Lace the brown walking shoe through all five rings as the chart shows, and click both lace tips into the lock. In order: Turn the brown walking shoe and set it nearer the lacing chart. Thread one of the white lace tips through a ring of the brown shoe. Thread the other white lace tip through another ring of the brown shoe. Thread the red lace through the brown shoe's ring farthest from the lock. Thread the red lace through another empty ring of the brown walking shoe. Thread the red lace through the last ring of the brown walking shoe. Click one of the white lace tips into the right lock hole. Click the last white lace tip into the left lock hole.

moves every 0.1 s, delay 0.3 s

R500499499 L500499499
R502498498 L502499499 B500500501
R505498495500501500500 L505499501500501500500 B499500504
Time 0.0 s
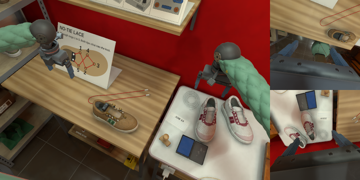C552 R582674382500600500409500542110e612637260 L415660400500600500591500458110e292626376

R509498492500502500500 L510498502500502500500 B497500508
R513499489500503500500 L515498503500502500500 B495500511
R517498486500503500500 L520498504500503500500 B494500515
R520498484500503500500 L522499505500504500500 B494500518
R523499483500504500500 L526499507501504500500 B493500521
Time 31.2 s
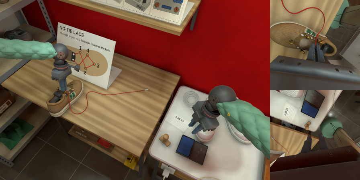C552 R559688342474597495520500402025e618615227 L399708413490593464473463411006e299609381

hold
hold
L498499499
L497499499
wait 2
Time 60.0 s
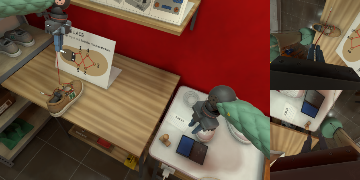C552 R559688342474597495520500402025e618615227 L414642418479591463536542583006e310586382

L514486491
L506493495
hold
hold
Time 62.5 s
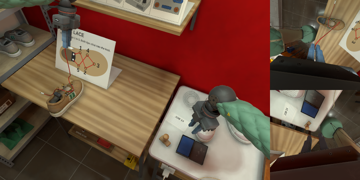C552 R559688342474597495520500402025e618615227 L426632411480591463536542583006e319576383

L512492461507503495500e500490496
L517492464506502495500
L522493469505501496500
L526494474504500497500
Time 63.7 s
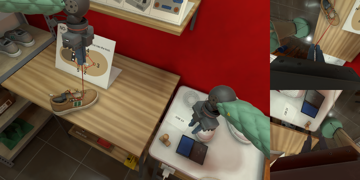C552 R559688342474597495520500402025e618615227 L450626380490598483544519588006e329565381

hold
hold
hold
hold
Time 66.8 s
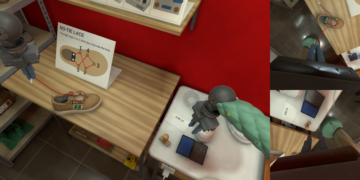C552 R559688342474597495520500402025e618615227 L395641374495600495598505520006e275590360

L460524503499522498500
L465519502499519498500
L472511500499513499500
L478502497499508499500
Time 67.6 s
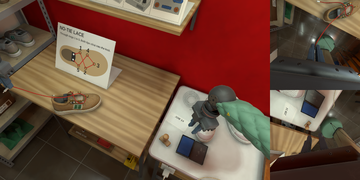C552 R558688342474597495520500402025e618615228 L366655376498600493595499469006e251608334

L489489494
L490490495
L494494496
hold
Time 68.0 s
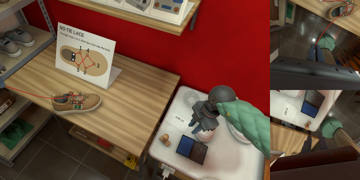C552 R559688342474597495520500402025e618615228 L362651374498600493595499469006e247609329

hold
hold
hold
hold
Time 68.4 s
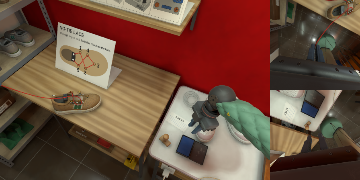C552 R558688342474597495520500402025e618615228 L360649372498600493595499469006e246609326

hold
hold
L506492500501498500500
L514485502501495500500
L525477503501492500500
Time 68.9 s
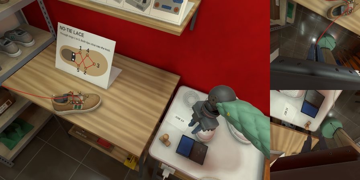C552 R558688342474597495520500402025e618615228 L360649372498600493595500469006e246609326

L533470504500489500500e524477535
L539465505500487500500e530471539
L542464505501486499500e534468538
L546466505501486499500
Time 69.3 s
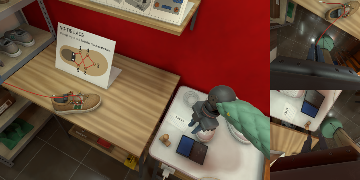C552 R558687342475597495520500402025e618615228 L365644374499600494597500475006e249606332

L548469505501486500500
L551473506501486500500
L553477507501487499500e547471537
L553482507501488499500e548473534
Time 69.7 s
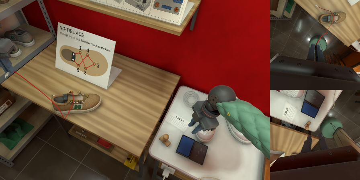C552 R559688342474597495520500402025e618615228 L382630376500600495600500494006e262593347

L553486506501489499500e550475532
L555488505501488499500e554476531
L554490505501488499500e553480528
L556494503501488500500e556481527
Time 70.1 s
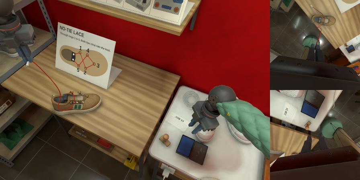C552 R559688342474597495520500402025e618615228 L404621379500600495599500513006e280581361

L556499500501487500500e558483525
L555505497501487499500e556487522
L554509494501487499500e556489520
L554513492501487499500e558491518
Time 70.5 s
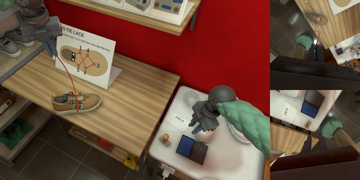C552 R559688342474597495520500402025e618615227 L428617381501600497595500530006e302571373

L552516490501487500500e558493516
L550519489501487500500e556496514
L550522486501487500500e558498513
L548524485501486499500e556501511
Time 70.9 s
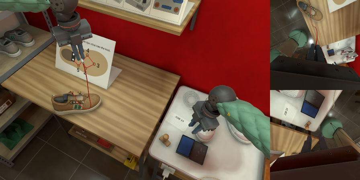C552 R559688342474597495520500402025e618615227 L452621380501600498588500547006e325565380

L546527483501485499500e556503510
L543530482500485500500e555504508
L540531480500486500500
L536530481501487500500
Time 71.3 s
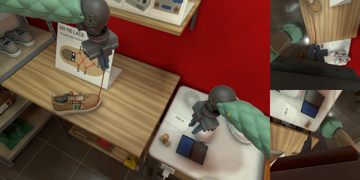C552 R559688342474597495520500402025e618616228 L473630375501600499577500563006e347562384

L531525483501488500500
L523518487501491499500
L514513491500494499500
L506505496
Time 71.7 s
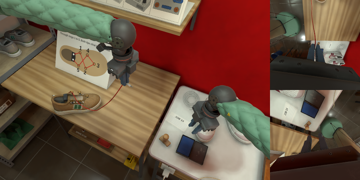C552 R559688342474597495520500402025e618615228 L490643367500600500563501578006e367563386

L501501498500499500500
hold
hold
hold
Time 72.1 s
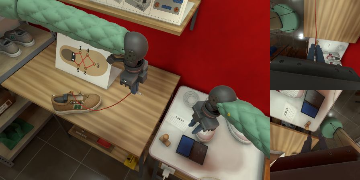C552 R559688342474597495520500402025e618615228 L498649364500600500555500583006e376564386

hold
hold
hold
hold
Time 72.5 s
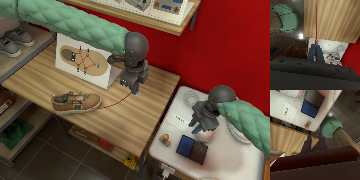C552 R559688342474597495520500402025e618615228 L498649363500600500555500584006e377564386

hold
hold
hold
hold
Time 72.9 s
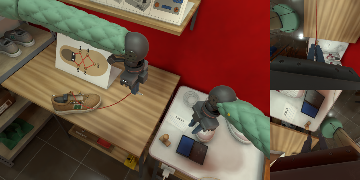C552 R559688342474597495520500402025e618615228 L498649364500600500555500584006e377564386

hold
hold
hold
hold
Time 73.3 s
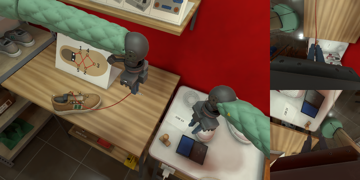C552 R559688342474597495520500402025e618615228 L498649363500600500555500584006e377564386

hold
L499507499
L500518499500501500500e510512504
L501532498500502500500e514518506
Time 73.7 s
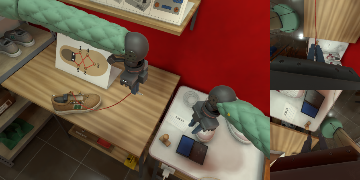C552 R559688342474597495520500402025e618615228 L498649364500600500555500584006e377564386

L503542498500503499500e517524508
L503553498500503499500
L503558498500503500500
L503559497500503500500e522537509
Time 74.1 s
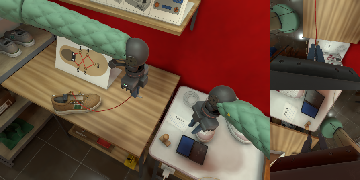C552 R559688342474597495520500402025e618615228 L498656363500600500556500583006e379567387

L503560497501503500500e524537507
L504560497501503499500e522539507
L504559498500503499500e521540506
L503559498500504499500e520541505
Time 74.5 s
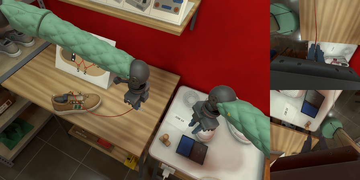C552 R559688342474597495520500402025e618615228 L500680363500600500560501580006e385580391

L503558498500504500500e521541503
L502550498e518537502
L502540497501502500500e515532501
L501530499501501499500e513526500
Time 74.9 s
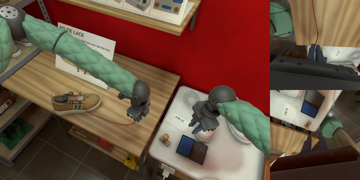C552 R559688342474597495520500402025e618615228 L502705362500600500563500577006e393594393

L500523498e509521500
L499517499e506516500
L499518499e509518499
L500516500
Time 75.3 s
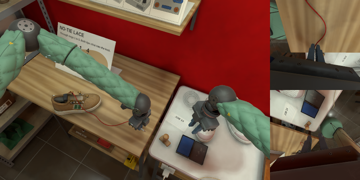C552 R559688342474597495520500402025e618615228 L504724362500600500566500575006e398606394

L499513500500500500518
L498508499
hold
hold
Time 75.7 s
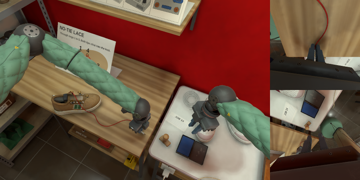C552 R559688342474597495520500402025e618615228 L504732362500600500566500575006e400611394

hold
hold
hold
L499490500500503499500
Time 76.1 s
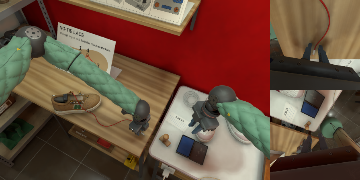C552 R559688342474597495520500402025e618615228 L504734362500600500566500575023e401612394

L499479500500506499500
L497465500499510499500e491483501
L493456500498515499540e484478502
L480453507498523498540e470478504
L465456512496531498540
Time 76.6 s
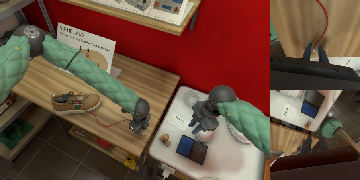C552 R559688342474597495520500402025e618615228 L504730362501600500569499573024e399610394

L454462516495535498540
L448465519495536498540e438494505
L447468519495536499526e441495502
L446469519495536500500e445495499
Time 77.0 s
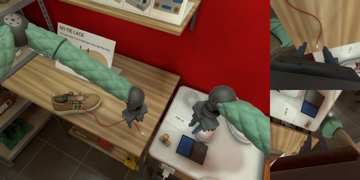C552 R559688342474597495520500402025e618615228 L496713364502600496588500548064e386600395

L446471519495536501500e449497497
L445472520495536502500e452496495
L443479520495535502500e455501494
L441484523495536503500e456502493
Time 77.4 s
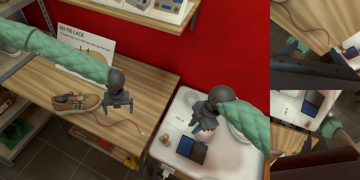C552 R559688342474597495520500402025e618615227 L476700372501599488600499499110e360596396

L438491525496535503500e460504492
L439497524497533504500e463503491
L440503524497532504500e466504491
L439506525497533505500e469506491
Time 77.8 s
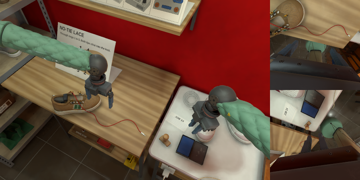C552 R559688342474597495520500402025e618615227 L453691381491598484586499450110e338594393

L439507526498532505500e469505490
L441509525499531505500e470504489
L450513520500525504500e477506491
L460518515500518504500e482508494
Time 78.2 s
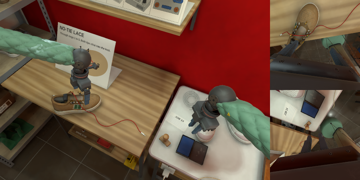C552 R559688342474597495520500402025e618615227 L428691391480597486554499416110e321595389

L476519508500510502500e494510499
L487517502
L495509499
hold
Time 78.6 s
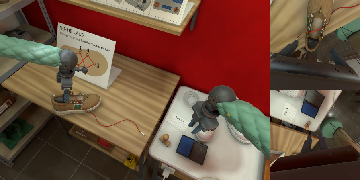C552 R559687342474597495520500402025e618615227 L408696400471596494521500402110e308596384

hold
L499499499
hold
hold
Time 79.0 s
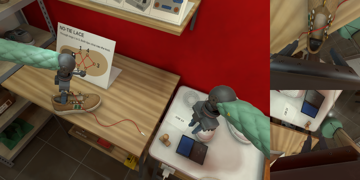C552 R559688342474597495520500402025e618616227 L405701400470595495517500402110e306599383

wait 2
L497506499
L494514499
L491521499
L490524499
L490527498e502514503
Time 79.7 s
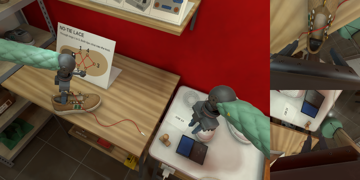C552 R559688342474597495520500402025e618615227 L405702400470595495517500402110e307599383

L491525498
L492521498
L494515498
L496507499
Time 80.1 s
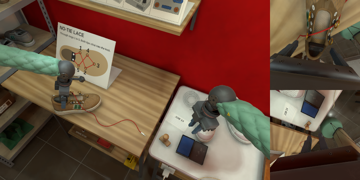C552 R559688342474597495520500402025e618616227 L401712400470595494517500402110e305604384

hold
hold
L499499499500500500495
hold
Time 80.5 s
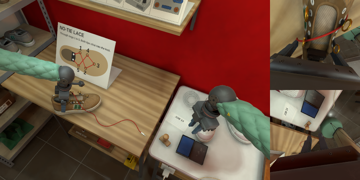C552 R559688342474597495520500402025e618616227 L399719400470595494517500402110e305608384

hold
L499499499500500500495
hold
L499499499500500500495
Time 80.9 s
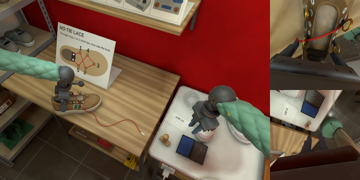C552 R559688342474597495520500402025e618616227 L399719400470595494517500402105e305608384

hold
L499499500500500500495
hold
L499498499500500500495
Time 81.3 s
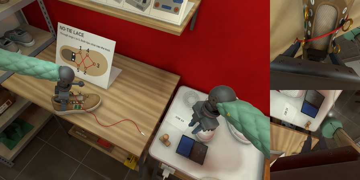C552 R559688342474597495520500402025e618616227 L399719400470595494517500402095e305608384

hold
L499499499501500500495
hold
L499499500500500500495
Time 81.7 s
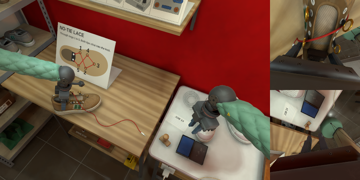C552 R559688342474597495520500402025e618616227 L399719400470595494517500402085e305608384

L499499500
L499499500500500499495
hold
hold
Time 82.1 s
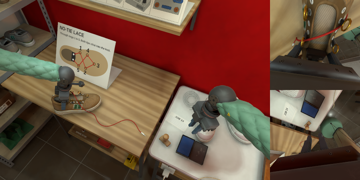C552 R559688342474597495520500402025e618616227 L399719400469595495517500402078e305608384

L499499500500500500500
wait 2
L499495498500498500500
L500491497500495500500
L501491496500489500500
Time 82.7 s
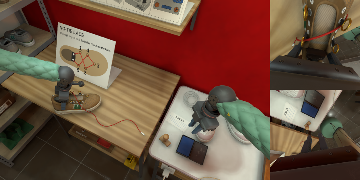C552 R559688342474597495520500402025e618616227 L399719400470595495517500401078e305608384

L501494494500483499500e502501501
L501495492500477499500e499503500
L502496491500474499500e499505500
L503498491500472500500e498507500
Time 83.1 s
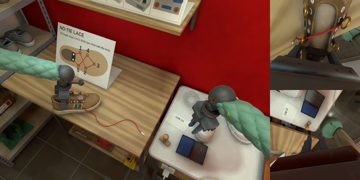C552 R559688342474597495520500402025e618616227 L399717399470595493524500403078e305607384

L503499492500472500500e499509500
L504498494500472500500e499507500
L504498496500474500500e499507500
L503499497500478499500e500505500
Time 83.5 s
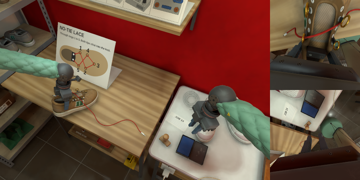C552 R559688342474597495520500402025e618616227 L401717396475595483557500418078e303608383

L502500498500482499500
L501503498499489500500
L501507498500495500532
L500506498
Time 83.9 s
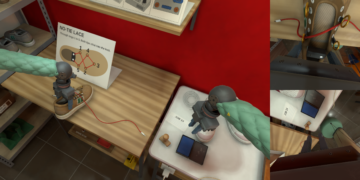C552 R559688342474597495520500402025e618615227 L402717394483595475583500444078e300610382

hold
hold
hold
hold
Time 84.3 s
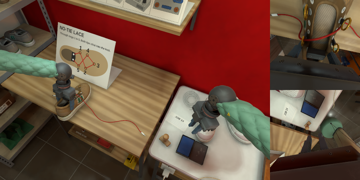C552 R559688342474597495520500402025e618615227 L403719393485595474588500453084e300612382

hold
hold
L500490502
L502480505
L504469508
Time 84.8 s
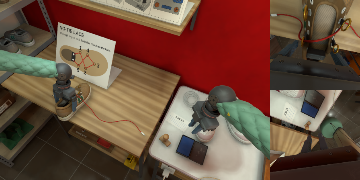C552 R559688342474597495520500402025e618615227 L403719393485595473588500452110e300612382

L504464509e505484501
L503468508
L502477505
L501488503
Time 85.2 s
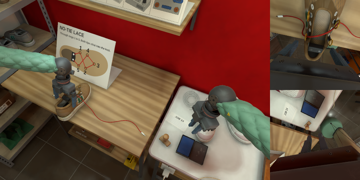C552 R559688342474597495520500402025e618615227 L405710396486595473588500452110e300609381

hold
hold
L499499499
hold
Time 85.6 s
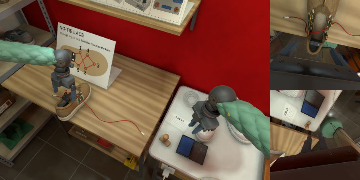C552 R559688342474597495520500402025e618616227 L406703398485595473588500452110e300604381

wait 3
L508499499501493499495
L518499498502486498500
L531499497505477498500e519501510
L541499497507470498495e524499512
